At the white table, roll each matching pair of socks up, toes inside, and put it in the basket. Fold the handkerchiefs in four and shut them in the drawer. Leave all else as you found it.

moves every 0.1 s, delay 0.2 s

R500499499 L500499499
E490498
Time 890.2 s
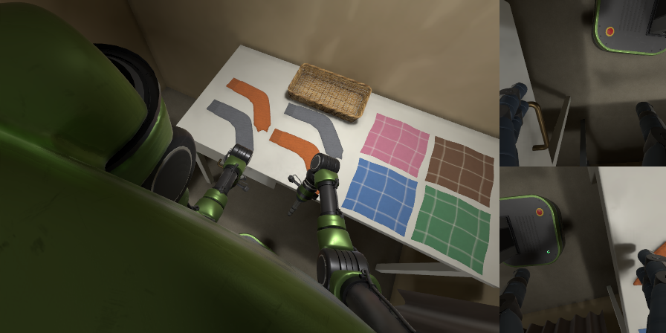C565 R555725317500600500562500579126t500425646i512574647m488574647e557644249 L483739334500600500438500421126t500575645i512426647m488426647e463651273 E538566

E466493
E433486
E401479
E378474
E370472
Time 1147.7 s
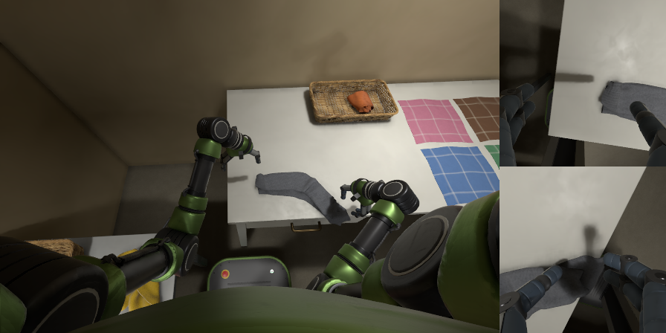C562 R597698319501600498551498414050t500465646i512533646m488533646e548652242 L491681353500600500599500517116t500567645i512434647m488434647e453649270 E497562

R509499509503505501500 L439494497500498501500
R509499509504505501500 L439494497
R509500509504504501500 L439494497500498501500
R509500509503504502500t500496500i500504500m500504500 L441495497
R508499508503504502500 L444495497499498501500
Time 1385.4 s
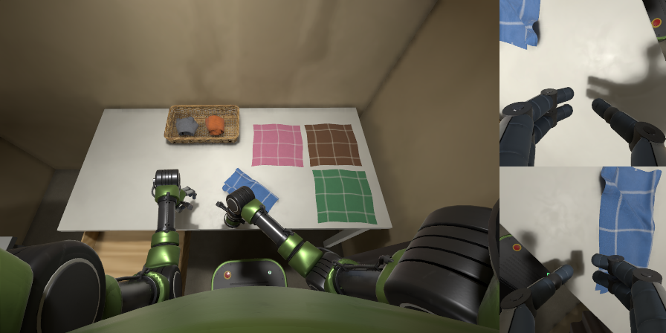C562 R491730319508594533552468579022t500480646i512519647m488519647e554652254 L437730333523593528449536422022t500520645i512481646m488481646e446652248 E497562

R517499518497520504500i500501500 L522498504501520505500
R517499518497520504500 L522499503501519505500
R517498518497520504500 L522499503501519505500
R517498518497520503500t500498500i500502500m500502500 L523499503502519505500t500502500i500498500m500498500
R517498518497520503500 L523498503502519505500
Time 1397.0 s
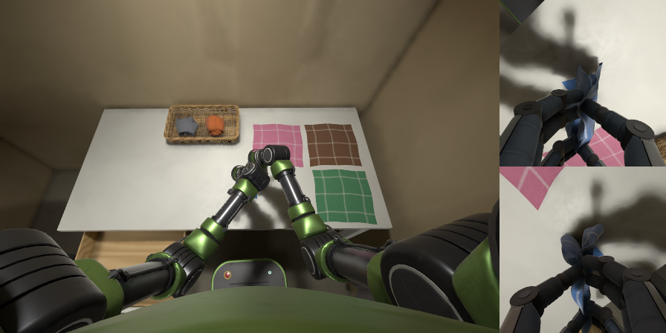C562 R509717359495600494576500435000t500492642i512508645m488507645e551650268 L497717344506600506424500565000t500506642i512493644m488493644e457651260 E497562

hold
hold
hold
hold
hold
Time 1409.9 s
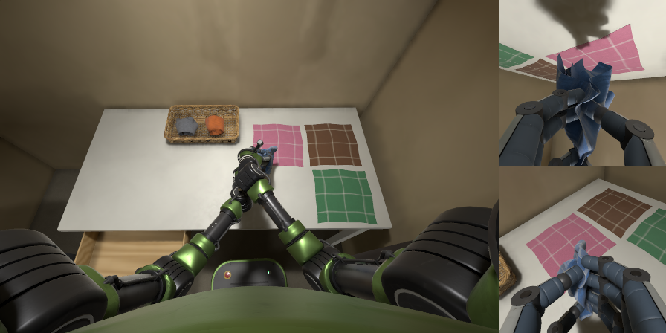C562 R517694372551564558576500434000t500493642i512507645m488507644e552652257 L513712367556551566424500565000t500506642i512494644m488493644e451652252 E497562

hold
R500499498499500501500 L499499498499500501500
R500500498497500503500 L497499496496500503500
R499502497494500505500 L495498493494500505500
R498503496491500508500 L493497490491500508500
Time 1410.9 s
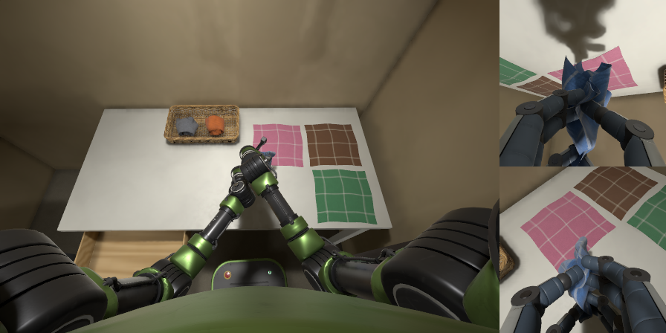C562 R516696370540579546575500434000t500493642i512507645m488507644e552652259 L509711362547569555424500565000t500506642i512494644m488493644e450652250 E497562

R496505491486500513500 L490494484486500512500
R495504491486500513500 L490494484486500512500
R495505491486500512500 L490494484486500512500
R495505491486500512500 L490494484486500512500
R495506490486500512500 L490493485485500512500
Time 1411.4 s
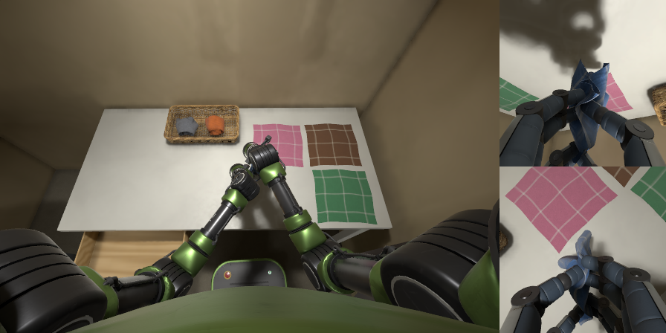C562 R514699366523593527576500435000t500493642i512507645m488507644e551652261 L504710355533586538424500565000t500506642i512494644m488493644e450652251 E497562

R494506489486500512500 L491493486485500512500
R494506489486500512500 L491493486486500512500
R494506489487500512500 L491494486487500512500
R495505491489500510500 L492495488488500511500
R495504493491500508500 L494496490490500509500
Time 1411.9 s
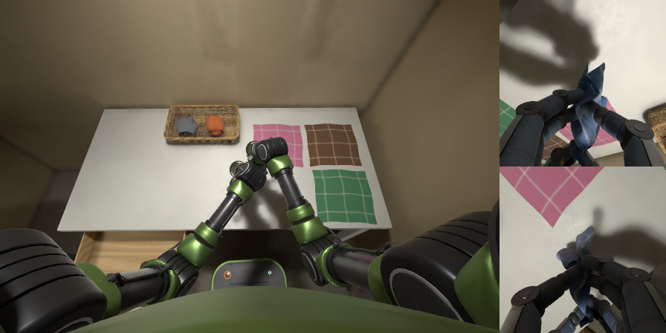C562 R511702361505600506576500435000t500493642i512507645m488507644e551651265 L499707348515597518424500565000t500506642i512494644m488493644e454652255 E497562

R497503495494500505500 L496496494
R498501497496500503500 L498498496497500503500
L499498498
hold
hold
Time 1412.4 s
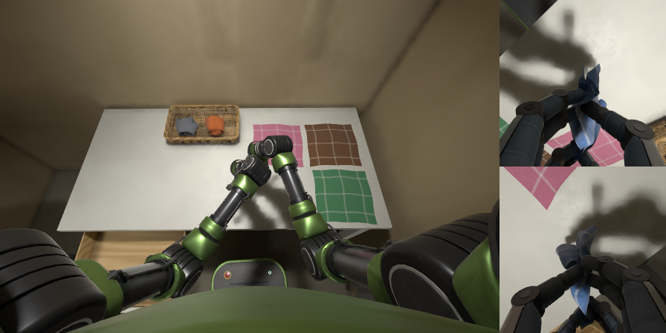C562 R509704359495600494576500435000t500494642i512507645m488507644e551651268 L496706344505600507424500565000t500506642i512494644m488493644e456651259 E497562

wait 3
B500501503
B499503510
B497506520
B495508531
B494511540
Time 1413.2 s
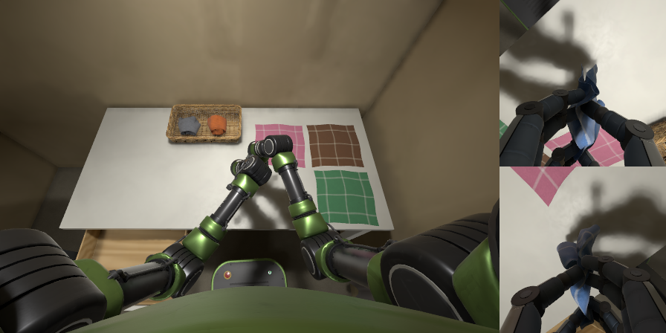C562 R508704359495600494576500435000t500494642i512507645m488507644e551651268 L496706344505600506424499565000t500506642i512494644m488493644e456651259 E497562

B493514549
B492516557
B491517564
B490519569
R500499498 B490520573
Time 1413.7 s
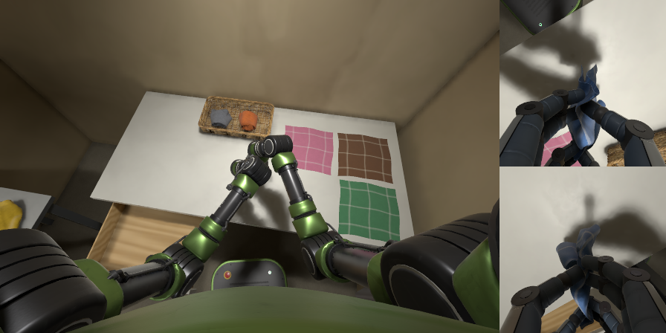C562 R509704359495600494576500435000t500494642i512507645m488507644e553651267 L496706344505600506424500565000t500506642i512494644m488493644e458651260 E497562

B489521577
B488522579
B488522580
Lt500492497 B489521579
B489521576
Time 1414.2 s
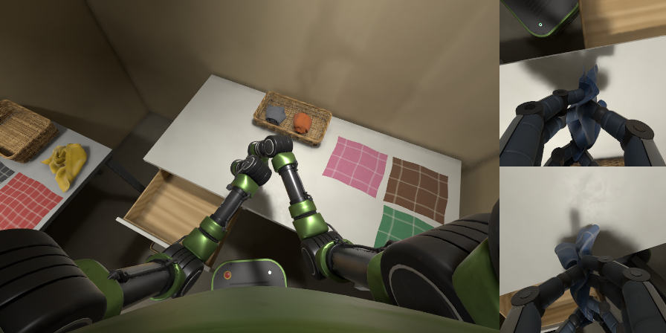C562 R509704358495600494576500435000t500494642i512507645m488507644e553651267 L496706344505600506424500565000t500506642i512494644m488494644e459651260 E497562

Lm500506498 B489520573
Li500508497m500507497 B490519568
Lt500492496 B491517562
B492515555
Ri500492497 B493513547
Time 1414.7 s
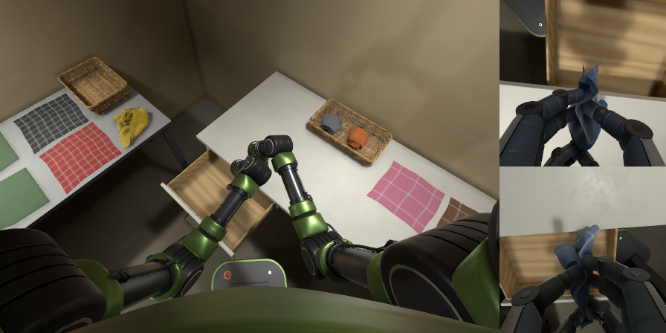C562 R509704359495600494576499435000t500494642i512507645m488507644e553651267 L497706344505600506424500565000t500506642i512494644m488493644e459651260 E497562

L501500499 B495510538
Rm500493497 B496508529
Rt500509496 B498505519
B499502508
hold
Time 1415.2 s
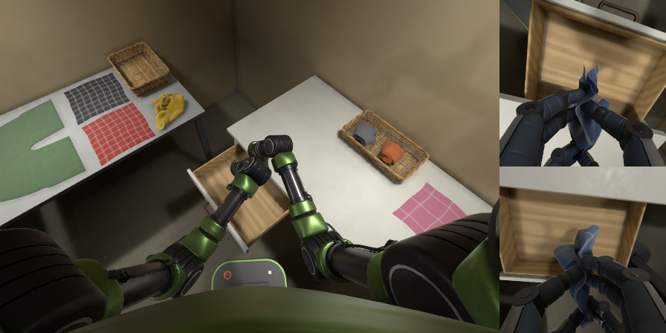C562 R509704359496600494576499435000t500494642i512507645m488506644e552651268 L497706344505600506424500565000t500506642i512494645m488493644e458651260 E497562

hold
hold
hold
hold
hold
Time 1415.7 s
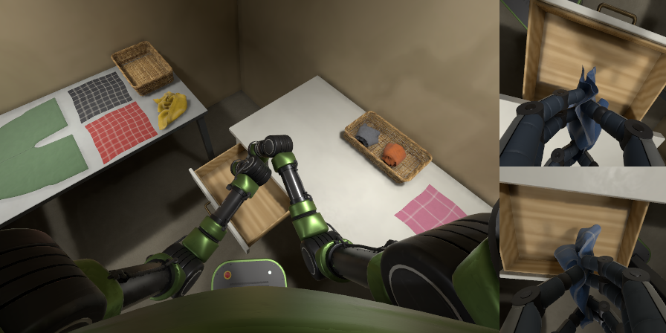C562 R509704359495600494576500435000t500494642i512507645m488507644e551651268 L496706344505600506424500565000t500506642i512494645m488493644e456651259 E497562

hold
R499500500 L499500500
R498500502 L498500502
R494501506500502500500 L494501507500502500500
R490503512501503501500 L488503513501503500500
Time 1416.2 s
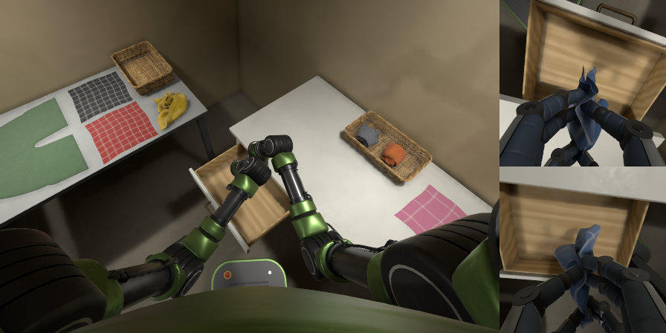C562 R509704359495600494576500435000t500494642i512507645m488507644e551651268 L496706344505600506424500565000t500506642i512494645m488493644e457651259 E497562

R484505519501504501500 L481506521501504501500
R480507524502505501500 L477507527501505501500
R476508527502506501500 L474508531501506501500
R475509529502506501500 L472508532502506501500
R475509530501507501500 L471508533502507501500
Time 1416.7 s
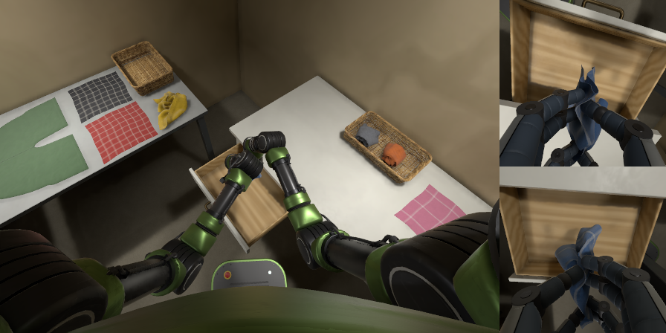C562 R503706367494600495572501431000t500494642i512507645m488507644e548649274 L489709353505600507428499569000t500506642i512494645m488493644e456650262 E497562

R475508530502507501500 L472508533502507501500
R475508529502506501500 L473508532502506501500
R477507527502506502500 L474508530502506501500
R480506522501505502500 L478506526501505501500
R485505517501504501500 L482505520501504501500
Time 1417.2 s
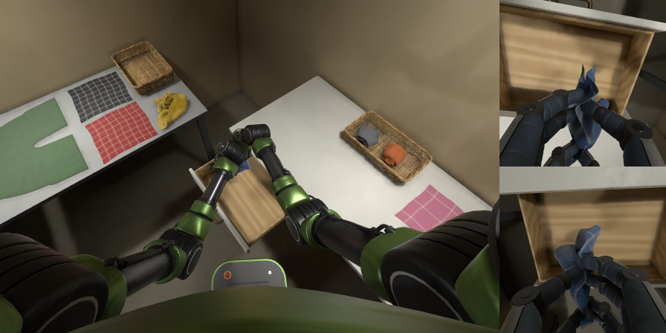C562 R491711380492600498565503424000t500494642i512507645m488507644e541643288 L477713368504600508436496576000t500506642i512494645m488493644e456649268 E497562

R491503511 L489502513
R495501506501502500500 L494501506501501501500
hold
hold
hold
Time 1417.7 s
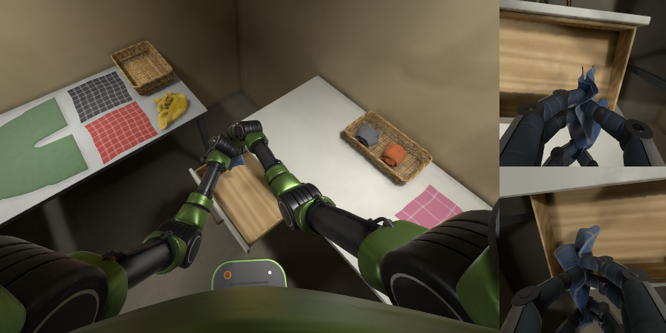C562 R486713387491600499561505421000t500494642i512507645m488507644e536638296 L471715375503600509439495579000t500506642i512494645m488493644e456647274 E497562

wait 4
L501499499
hold
L501499499
hold
hold
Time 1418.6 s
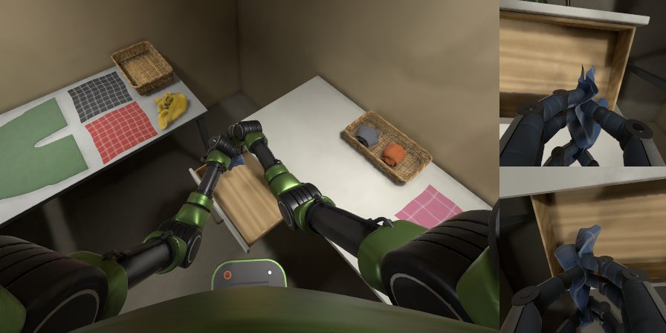C562 R486713387491600499560505420000t500494642i512507645m488507644e536638296 L471715376503600509439495579000t500506642i512494645m488493644e456647274 E497562

L500500499
R500503499e500504501 L500504499e500504502
R500510499e500510501 L500510499e500511502
R500518499e500518501 L500518499e500519502
R500525499e500522502 L500524499e500523502
R500530499e499523503 L500531499e500525503
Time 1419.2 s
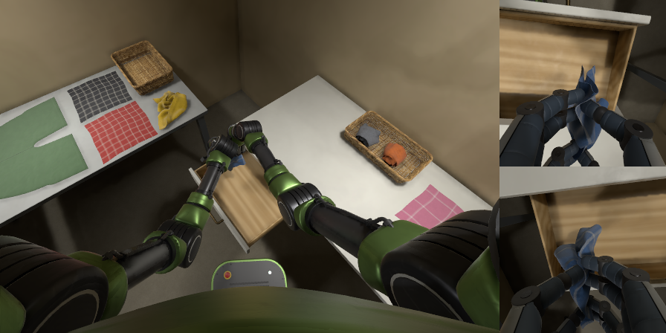C562 R486713387491600499560505420000t500494642i512507645m488507644e536638296 L471715376503600509439495579000t500506642i512494645m488493644e456647274 E497562

R500529499e499524503 L500529499e500525502
R500527499e500524502 L501528499e500525502
R501525499e500525501 L501524499e500525502
R501526498e500525502 L500526499e500525502
R501525499e500525501 L500524499e500525502
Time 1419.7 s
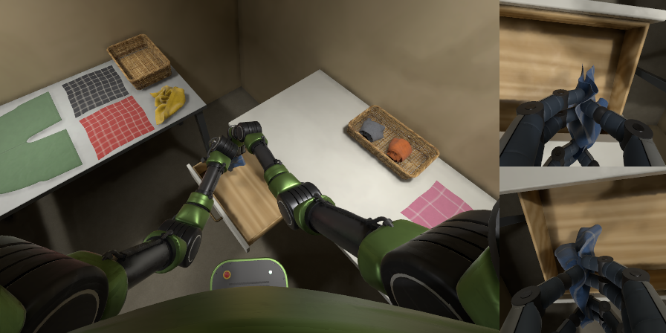C562 R486714387491600499560505420000t500494642i512507645m488507644e536637296 L471716376503600509439495579000t500506642i512494645m488493644e456647274 E497562

R500525499e500525502 L500525499e500525502
R500524499e500525501 L500524499e500525501
R500525499e500524502 L500525499e500525502
R500524499e500524501 L500525499e500525501
R500521499e500525501 L500521499e500525501
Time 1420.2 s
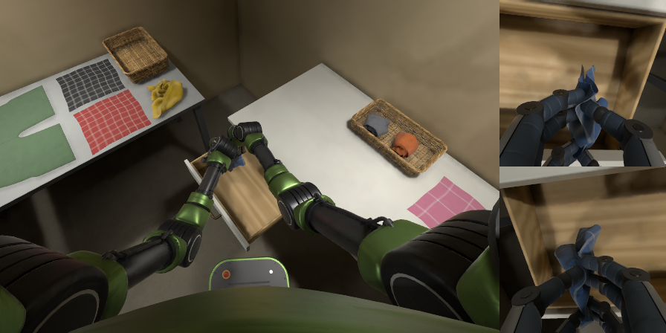C562 R486714387491600499560505420000t500494642i512507645m488507644e536637297 L471716376503600509439495579000t500506642i512494645m488493644e456647275 E497562

R500515499e501523500 L500515499e500523500
hold
hold
hold
hold
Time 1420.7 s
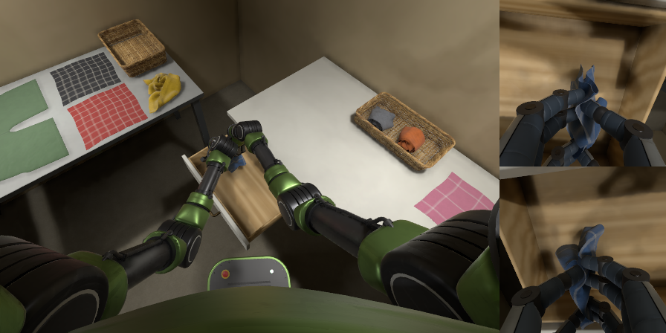C562 R486712387491600499560505420000t500494642i512507645m488507644e536638296 L471714376503600509439495579000t500506642i512494645m488493644e456647274 E497562

hold
hold
R501500499 L501501499
R502502498501500501500 L502502498501501500500
R503506495502500502500 L503506496502501501500
R505511493503500502500 L505510493503500502500
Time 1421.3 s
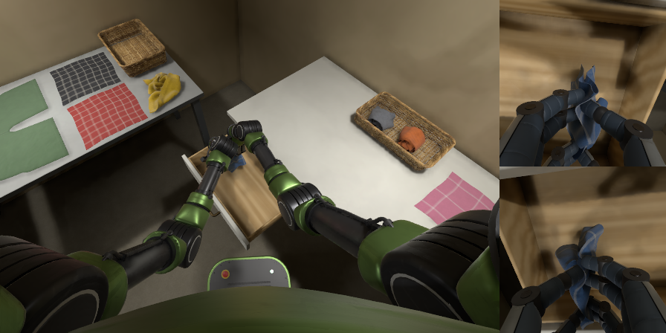C562 R486713387491600499560505420000t500494642i512507645m488507644e536638296 L471715376503600509439495579000t500506642i512494645m488493644e456647274 E497562

R508515490505499503500 L507516490504500503500
R511519487505499504500 L510519486505500504500
R514519484505500504500 L512519483505500504500
R515517481505500504500 L514516481505500503500
R516515479505500503500 L515514479504500503500
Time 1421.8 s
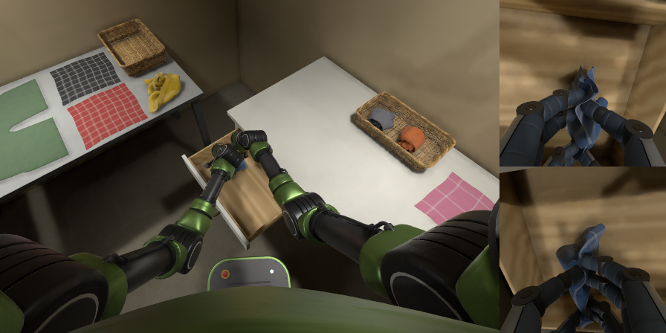C562 R489719383486599505561512421000t500494642i512507645m488507644e539641291 L474721372499599514440488579000t500506642i512494645m488493644e456648271 E497562

R516513477504500503500 L516513478504500503500
R517512477504500503500 L517511478504500503500
R517512477504500503500 L516511477503500502500
R517513478504500503500 L517511477503500502500
R517513477503500503500 L516512477504500503500
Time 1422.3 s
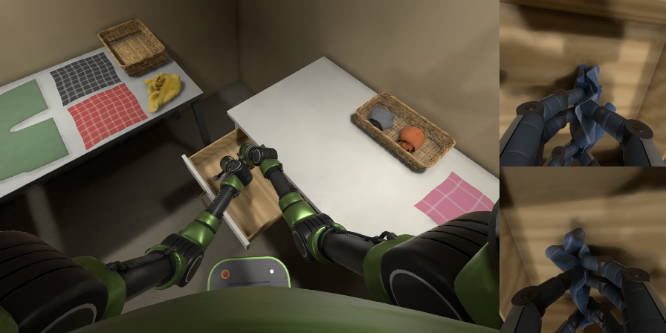C562 R496725374481598512560521422000t500494642i512507645m488507644e546647279 L481727363494598521441480578000t500506642i512494645m488493644e457650265 E497562

R517513478503500503500 L516513477504500503500
R517513478504500503500 L516513478504500503500
R516514478504500503500 L516512478504500503500
R516515478505500503500 L516513477504500503500
R516515478504500503500 L516513477504500503500
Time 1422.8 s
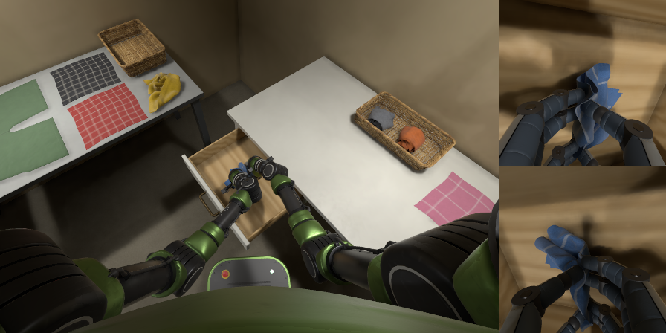C562 R503731365477596517558528424000t500494642i512507645m488507644e551651267 L488733354490596527442473577000t500506642i512494645m488493644e457650261 E497562

R516515478504500503500 L516514478504501503500
R516515478504500503500 L516513478504500503500
R516515478505500503500 L517513478504500503500
R516514478505500503500 L516512478504500502500
R515513479504500503500 L516511478504500502500
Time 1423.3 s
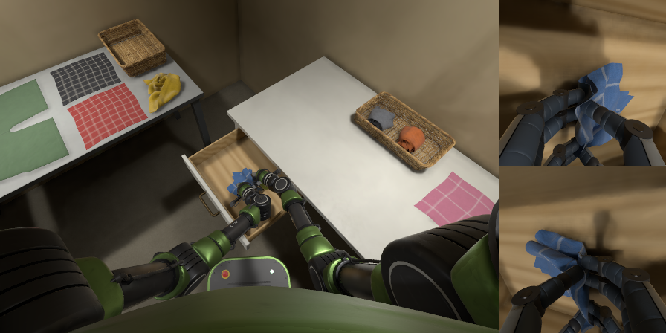C562 R511738356472593523557535426000t500494642i512507645m488507644e555652257 L495739344485593533444465575000t500506642i512494645m488493644e460650259 E497562

R513511482503500503500 L513510481503500502500
R511509485503500502500 L511508484502500502500
R507506490 L507505490
R504504494 L504503494501500501500
hold
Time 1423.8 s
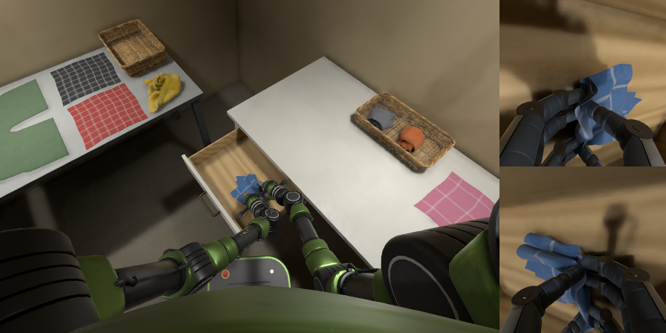C562 R517744348468590528555542428000t500494642i512507645m488507644e557652249 L501744336482591538445459573000t500506642i512494645m488493644e465649260 E497562

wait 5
L500499499m500507497
Lt500496498i500505498m500504498
L500499498t500504502i500497501m500497501
Lt500511503i500491502m500491502
L500498498t500512503i500490502m500491502
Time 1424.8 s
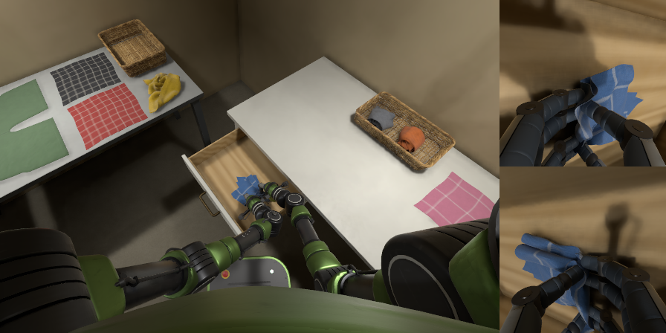C562 R517744347468590529555542428000t500494642i512507645m488507644e557652248 L502744335481590538445458572000t500506642i512494645m488493644e467649260 E497562

Lt500509502
Lt500503501
Li500499500
hold
L500498499
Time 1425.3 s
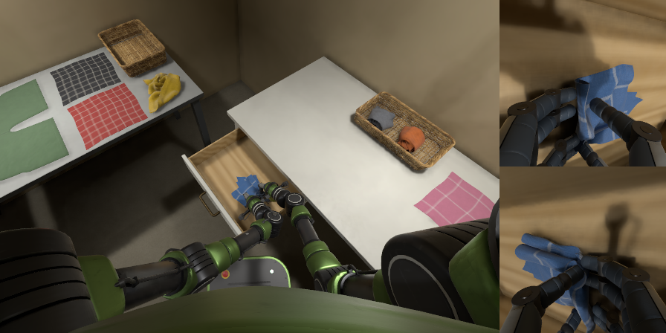C562 R517744347468590529555542428000t500494642i512507645m488507644e557652248 L502744335481590538445458572016t500517645i512484647m488485646e466649260 E497562

L500495499
L500490498
L499485498t500504500i500496500m500496500
L498479498
L497475500
L494474506499500500500m500498500
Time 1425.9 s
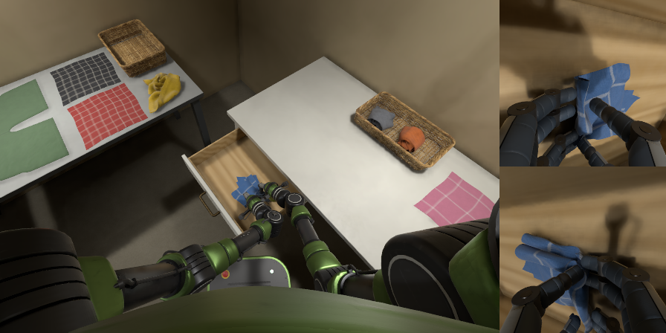C562 R517744347468590529555542428000t500494642i512507645m488507644e557652248 L502741334481590538445458572016t500517646i512484647m488484646e464650258 E497562

L490474513
L485475522498500499500
L482476528498500499500
L480476532497500499500
L480476533497499499500
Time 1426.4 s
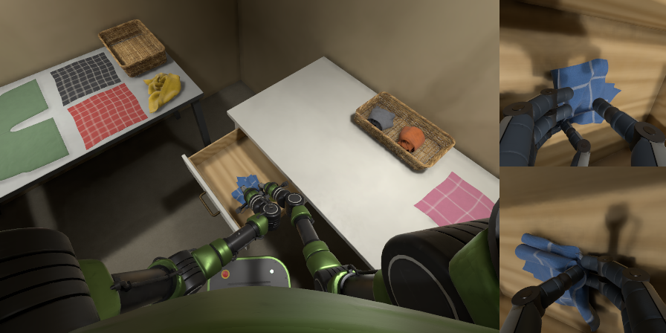C562 R517744347468590529555542428000t500494642i512507645m488507644e557652248 L499730339482591537445459573023t500521646i512480647m488480646e458651255 E497562

L480476533498499499500
L480477532498499499500
L482480528498500499500
L486483522
L491488514499500500500
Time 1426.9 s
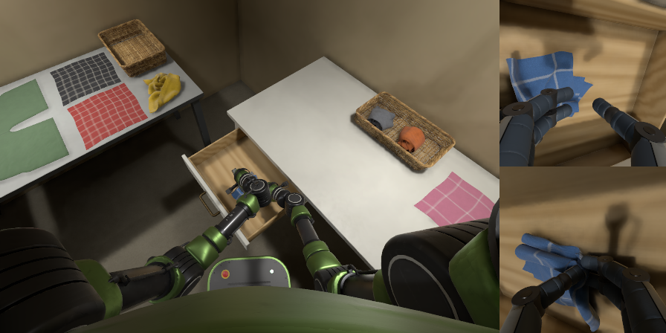C562 R517744347468590529555542428000t500494642i512507645m488507644e557652248 L490719353483593532444464574023t500521646i512480647m488480646e457651258 E497562

L495493507
hold
L499499500
hold
hold
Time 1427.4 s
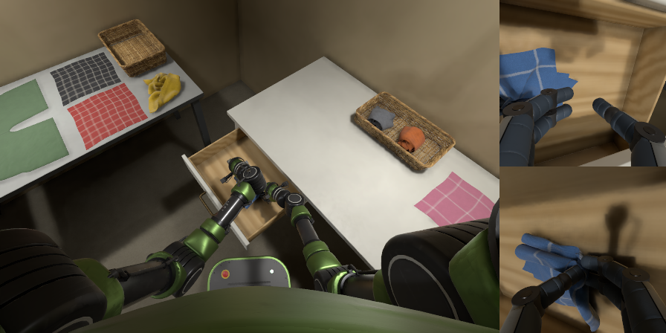C562 R517744347468590529555542428000t500494642i512507645m488507644e557652248 L486715360484594530444466575023t500521646i512480647m488480646e457651260 E497562

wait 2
R500498499 L499502499
Re501506496 L499505499e500506500
Re501511493 L499510499e500511500
Re502516490 L500514499e500517500
Re502519489 L500518499e500519500
Re502521488 L500520499e500522500
